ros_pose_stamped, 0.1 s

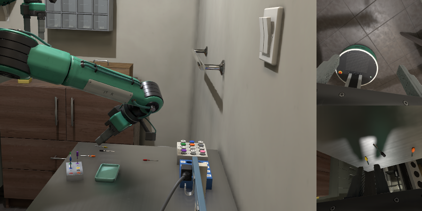R 555 -565 27, -32 63 -71, -89 -46 0, 19. L 574 -71 306, 0 0 -100, 0 -100 0, 110. Camera -44 -1442 392, 67 71 -23, 73 -68 4
right_pose: {position: {x: 0.5548, y: -0.5647, z: 0.0273}, orientation: {x: -0.789, y: 0.482, z: 0.327, w: 0.198}}
right_gripper: {position: 0.0185}
left_pose: {position: {x: 0.5736, y: -0.0713, z: 0.3064}, orientation: {x: -1.000, y: 0.000, z: 0.001, w: 0.001}}
left_gripper: {position: 0.1100}

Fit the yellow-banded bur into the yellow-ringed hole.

right_pose: {position: {x: 0.5559, y: -0.5650, z: 0.0167}, orientation: {x: -0.788, y: 0.483, z: 0.326, w: 0.199}}
left_pose: {position: {x: 0.5738, y: -0.0715, z: 0.3062}, orientation: {x: -1.000, y: 0.000, z: 0.001, w: 0.001}}
